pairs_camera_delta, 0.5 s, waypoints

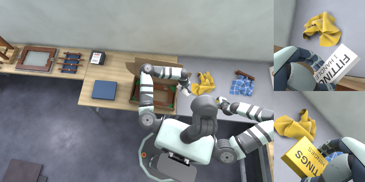R 590 95 1245, 3 38 92, 31 -88 35, 50, tips 13 8 104, 20 70 105, 5 70 105, -8 36 47. L 352 -19 1291, -18 55 82, -74 47 -48, 35, tips 12 -14 104, 20 -61 105, 5 -61 105, -8 -36 46. Base. Camera 1397, -4 -38 -92

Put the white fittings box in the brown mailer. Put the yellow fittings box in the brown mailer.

R: position x=+7 y=+1 z=+1 rotation rx=-0.4 ry=-0.3 rz=+0.2 grip=-15 thumb thumb_x=+1 thumb_y=+21 thumb_z=-3 index index_x=-1 index_y=-11 index_z=-1 middle middle_x=+0 middle_y=-11 middle_z=-2 ring ring_x=+0 ring_y=-1 ring_z=+1 | L: position x=+7 y=+1 z=+0 rotation rx=-0.1 ry=-0.2 rz=+0.3 grip=-15 thumb thumb_x=+1 thumb_y=-20 thumb_z=-4 index index_x=-1 index_y=+10 index_z=-2 middle middle_x=-1 middle_y=+9 middle_z=-3 ring ring_x=+0 ring_y=+1 ring_z=+1 | base forward=-11 left=+44 turn_left=+1.2
